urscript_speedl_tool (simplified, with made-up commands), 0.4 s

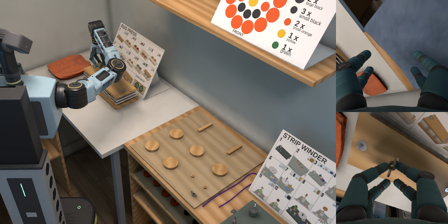R -364 1110 1804, 0 100 -1, 92 0 -39, 11, tips 18 -13 131, 19 15 131, -19 11 130, -19 -11 130. L -794 1098 1652, 31 95 4, -95 31 -2, 77, tips 19 47 131, 19 -47 131, -19 -47 131, -19 47 131. Base. Camera 1257, 1 63 78, 100 -1 0

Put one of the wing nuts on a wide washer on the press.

right: speedl(in_tool([0.008, -0.048, -0.001, 0.00, -0.01, -0.03]), a=5)
right: rq_move(255)
right: set_thumb([0.000, -0.004, 0.001])
right: set_index([0.000, 0.008, 0.001])
right: set_middle([0.000, 0.005, 0.000])
right: set_ring([0.000, -0.005, 0.000])
left: speedl(in_tool([0.000, 0.001, 0.000, 0.00, 0.00, 0.00]), a=5)
left: rq_move(78)
left: set_thumb([0.000, 0.000, 0.000])
left: set_index([0.000, 0.000, 0.000])
left: set_middle([0.000, 0.000, 0.000])
left: set_ring([0.000, 0.000, 0.000])
set_base([0.000, 0.000, 0.000])
